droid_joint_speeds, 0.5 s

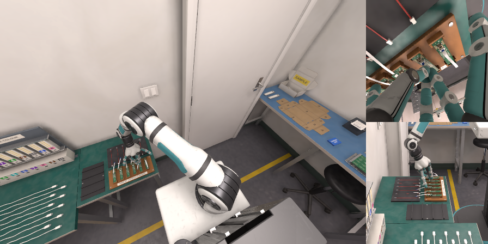R joints -31 64 80 14 62 -159, 462 304 850, -46 -3 -89, -89 0 46, 0, tips 0 -5 148, 97 -32 141, 6 5 150, -6 5 150, -98 -32 141. Torso joints 790. Base. Camera 13 159 1731, 58 -26 -77, -40 -92 0

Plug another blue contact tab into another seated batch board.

[0.01, -0.03, 0.06, 0.03, -0.09, -0.03, 1.00, 0.000, 0.000, 0.000, 0.000, 0.000, 0.000, 0.000, 0.000, 0.000, 0.000, 0.000, 0.000, 0.000, 0.000, 0.000, 0.000, 0.000, 0.000, 0.000]
